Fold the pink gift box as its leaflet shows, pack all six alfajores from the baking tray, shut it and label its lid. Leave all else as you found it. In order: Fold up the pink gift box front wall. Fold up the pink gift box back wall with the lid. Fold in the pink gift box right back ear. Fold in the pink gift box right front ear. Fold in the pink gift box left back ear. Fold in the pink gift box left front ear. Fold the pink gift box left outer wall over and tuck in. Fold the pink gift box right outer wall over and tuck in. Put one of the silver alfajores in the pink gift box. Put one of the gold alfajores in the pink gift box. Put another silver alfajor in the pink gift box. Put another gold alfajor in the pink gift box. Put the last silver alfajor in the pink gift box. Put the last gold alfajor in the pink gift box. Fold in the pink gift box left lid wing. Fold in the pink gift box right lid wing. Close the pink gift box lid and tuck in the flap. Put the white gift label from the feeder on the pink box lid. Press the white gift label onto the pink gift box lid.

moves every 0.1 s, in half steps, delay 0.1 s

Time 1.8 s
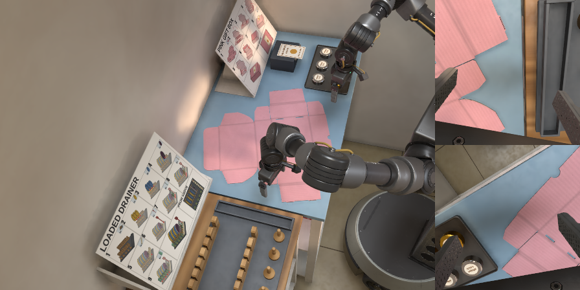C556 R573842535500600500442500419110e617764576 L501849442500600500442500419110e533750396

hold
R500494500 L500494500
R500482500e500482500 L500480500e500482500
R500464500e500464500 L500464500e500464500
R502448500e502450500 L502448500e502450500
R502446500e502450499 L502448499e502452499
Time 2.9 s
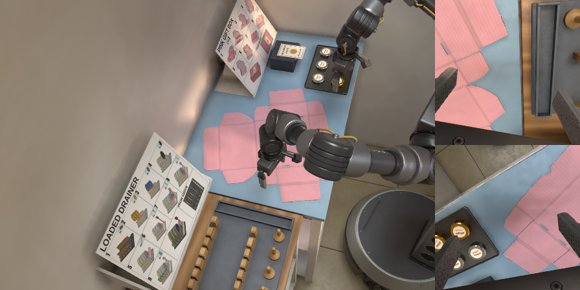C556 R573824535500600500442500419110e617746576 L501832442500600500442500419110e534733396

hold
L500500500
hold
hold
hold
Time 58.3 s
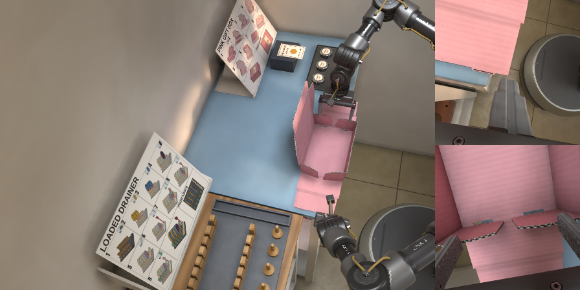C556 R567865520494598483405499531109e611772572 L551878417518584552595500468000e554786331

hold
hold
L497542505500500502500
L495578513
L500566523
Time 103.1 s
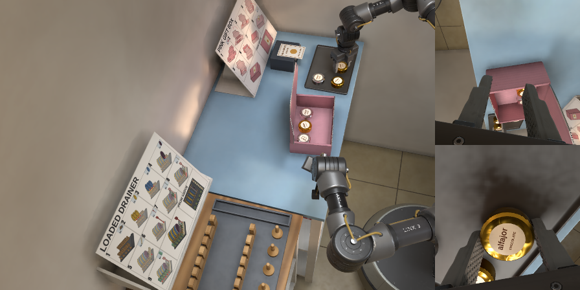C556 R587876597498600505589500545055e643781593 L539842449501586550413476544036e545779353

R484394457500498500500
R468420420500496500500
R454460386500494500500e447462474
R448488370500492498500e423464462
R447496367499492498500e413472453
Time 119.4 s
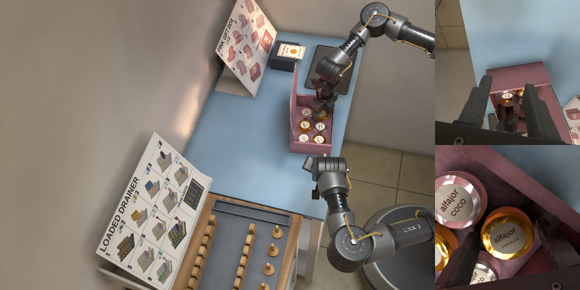C556 R557881535497600504580500560065e602782564 L540842449501586550413476544036e545779353

hold
hold
R502462499
R504424499500496502500e515444508 L500498502502500499500
R508402502498482510500 L493484519508498494500
R513406505496462517500 L484470539514496487500
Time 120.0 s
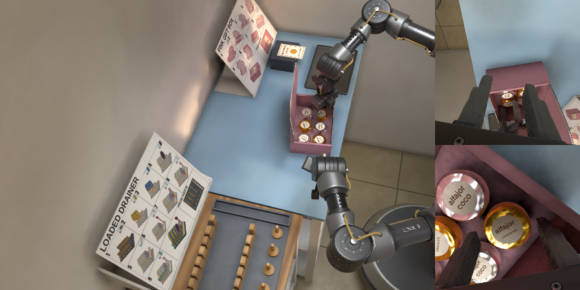C556 R557874535497600504580500561065e603777565 L539842449501586551413476544036e545779352

R516436510495434528500 L476456564521494483500
R519468515493412537469 L467448581526490478500
R523492516490402541500e616522587 L464444586529490476500e491510535
R523498516489400543500e620536580 L464442586529490476500
R521500514489400545500e617540566 L467442584531490477500
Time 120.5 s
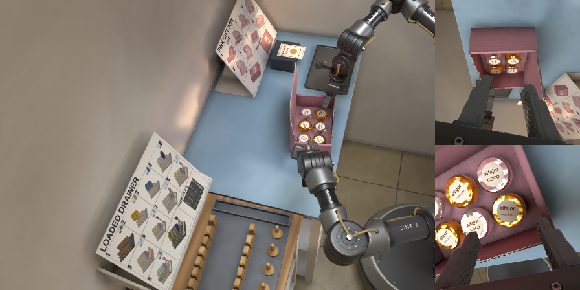C556 R561860538473596488529519594063e624771582 L532831464511574566408483534036e543781359

R521500514489400545500e603544550 L467444584531490477500
R521502516489398545500e580540534 L464446586531490477500
R519502515489398545500 L467446584529490476500
R519502515489400545500 L472456571524492479500
R519502515491402545500 L478464556520494484500
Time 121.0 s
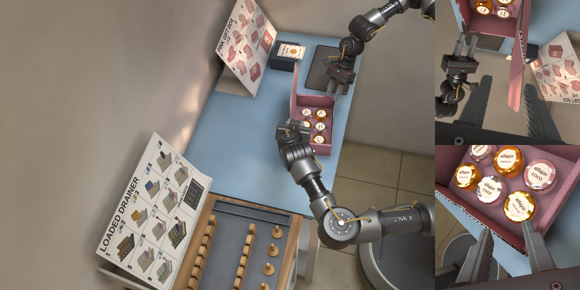C556 R567860542468578446431519569034e647781594 L523815488518550585403496522036e540787374

R517500513492416539500 L488480530512496493500
R515500508493432529500 L496492509
R508500502496460516500
L500500498
hold
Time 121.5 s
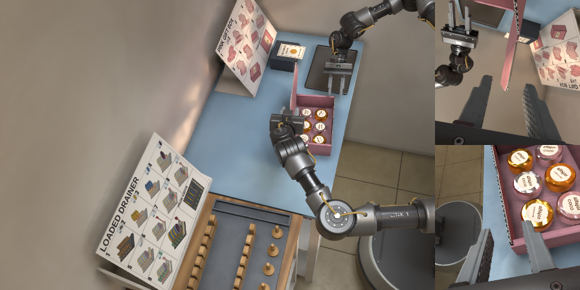C556 R570860544486568428402500519034e641781592 L520812494518543589402500520036e540789377

hold
hold
R495526472 L502510523500498498500
R487552443501500502500 L506520543
R486558439 L508524549502498500500
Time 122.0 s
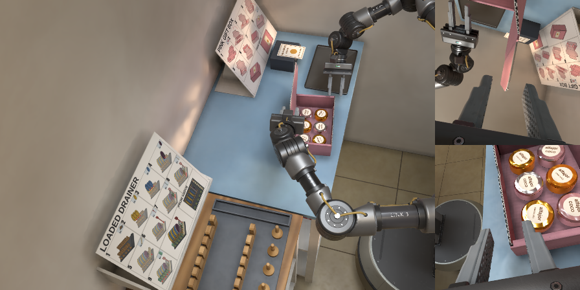C556 R570863541486568428402500519034e638785591 L521813496518542589402500519036e540790381

R490540458500500500466 L505516536502498500464
R496522476500500500500 L503508519
hold
hold
hold
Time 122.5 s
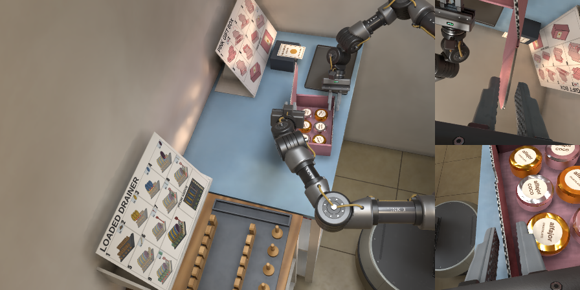C556 R568870533486568428402500519014e635788590 L521816503517542589402500519012e540792385

hold
L502500499500500506500
L511502497505500530500
L522504495512500559500
L531512493519500589500e501520445
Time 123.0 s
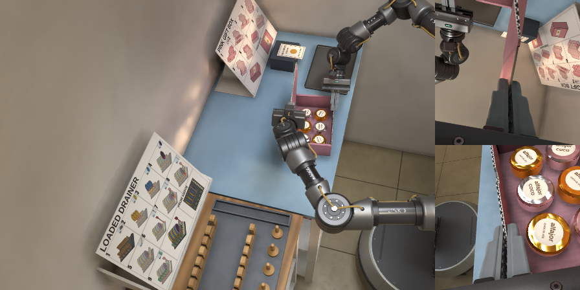C556 R568870533486568428402500519003e635788590 L523816503512541590403487519002e540793380

L537520493524500611500e503534445
L533528494523498615500
L526534494522498611500
L517538498522500609500
L511542499523500607500e524600494
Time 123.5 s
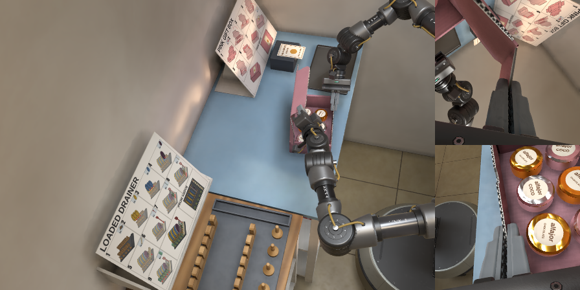C556 R568870533486568428402499519003e635788590 L531821501480519596455411508002e543809370

Re496492499 L502544500522498609500
L495546503523498613500
L489542503524498611500
L483536504522498600500
L485528502516496578500
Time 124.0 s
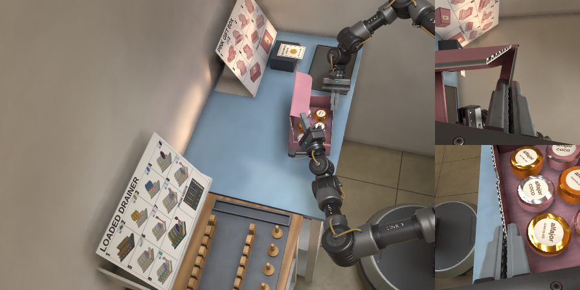C556 R568870533485568428402500520003e635787590 L531830501480482596539408491002e549828373

L489516501510496550500e507514531
L496504499504498509500e501502511
L504490499495500464500
R500500498500498500540 L511476497486500422540
R500500498500498500540 L517466496480500398500
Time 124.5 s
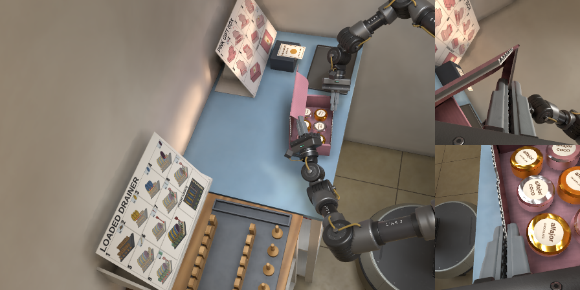C556 R568870533485568428402499520003e635787590 L529833501485473595562423488002e550830377

R504490509500498500540 L514458485478500391500e474428456
R507472531500500500540 L509454463477500395500e470402447
R508452551 L492462449475496401500e472386446
R506440565 L467478444468486407500e477376461
R495434577 L441492446461476410500e481370485
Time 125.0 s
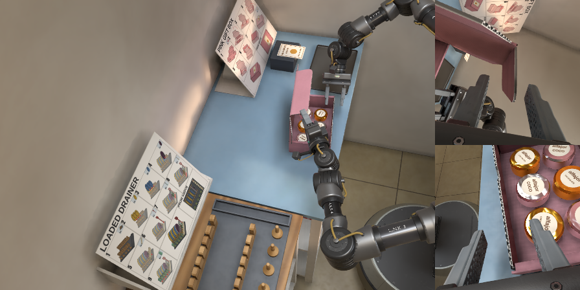C556 R569864540485568428402499520054e639782592 L531823494476515596468405507042e543806363

R476434589 L423504446452470410500e484370506
R456434592502500499500 L420524449446468410500
R438434590509502498500 L426552457441470415500
R426434581517504498500 L443572471440474425500
R414438565532510498500 L464578487448482444500e501454620
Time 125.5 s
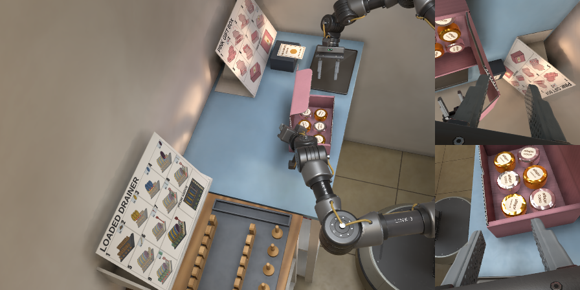C556 R560847562485571431402499521054e631771586 L513829481486568572410461519042e540781374

R409444549540514498500 L482562498462490464500
R417454535540514498500 L494534500480496483500
R439466522532510498500
R467480510519506499500 L502500499
hold
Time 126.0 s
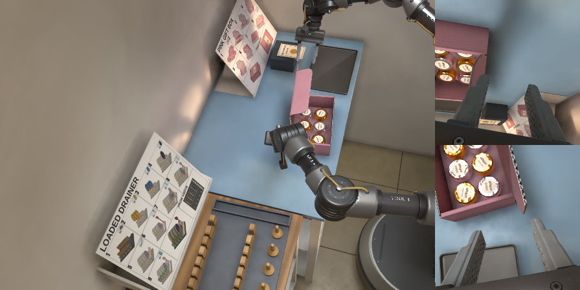C556 R541835572480587455405493529054e616760573 L510840480499584554402487518042e541778388

R500502502
hold
hold
hold
L499500496
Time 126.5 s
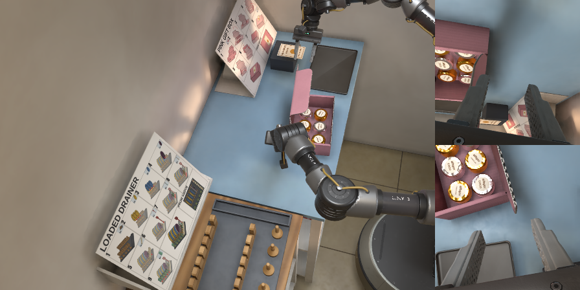C556 R540835573480588456405493529054e616760573 L510840480499584554403487518042e541778388

R499500498
hold
L500500500
hold
R500500498
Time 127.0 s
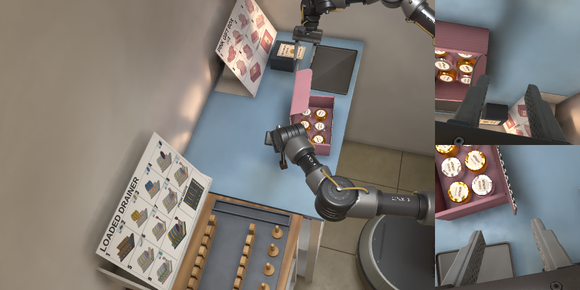C556 R540835572480588456405493529054e616760573 L510840480499584554403487518042e541778388

R499502498
R493516486 L504498509501500502500
R485534469500498500500 L507498522
R480546458500496500500 L509500529501502504500
R477546459500496500460 L507500529499502504500
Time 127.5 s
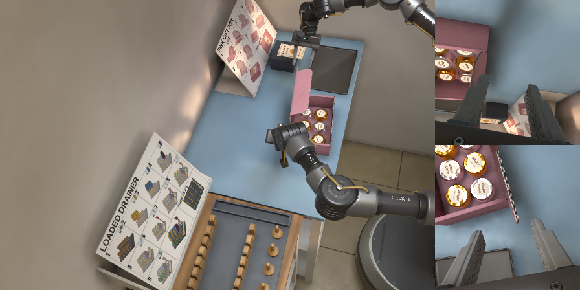C556 R537840567481588456404493528054e614764572 L511839483498584555403485519042e541778390

R484534471500496500460 L505500520
R493514486500498500460 L502498509
R500500498500500500460
R502498499500500500464
hold
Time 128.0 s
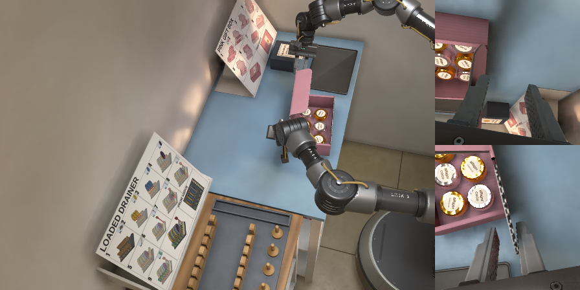C556 R535845563482588456404493526014e611766571 L511839486497584555403484519042e541778393

hold
hold
R500500500501502502500 L502500500
R507500498500520502500 L515498500501500504500
R516502494498544501500 L531498500502500509500
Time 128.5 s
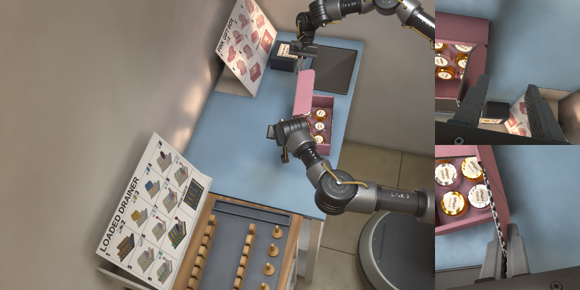C556 R536845563479588457405493531002e614766573 L512839486497584555403483519042e541778392

R526502488496568501500 L539500501
R530502481494584500500 L537502507
R527502474491592502500 L532504514
R522502468491594502500 L530502520
R518502461491596504500 L529502524502500500500
